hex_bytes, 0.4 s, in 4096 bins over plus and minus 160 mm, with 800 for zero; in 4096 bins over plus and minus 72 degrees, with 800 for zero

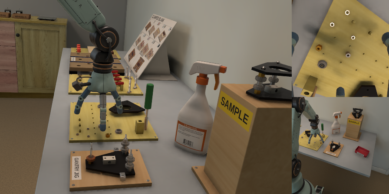R -109 385 839, 0 100 0, -24 0 97, 142, tips 0 -82 147, 71 41 147, -71 41 147. Base. Camera 440, 3 34 94, 99 -10 0

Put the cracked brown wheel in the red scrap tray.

8616567A08008007CA2F18008D67FC73377F7F78DD7877F8800800800
